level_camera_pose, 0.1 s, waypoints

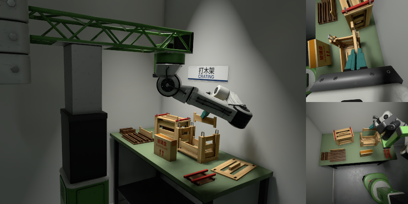R 356 293 1483, -32 79 52, 85 -1 53, 7. Base. Camera 1355, 0 14 99, 100 -3 0
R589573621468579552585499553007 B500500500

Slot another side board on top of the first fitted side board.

R589574621467579553585500553000
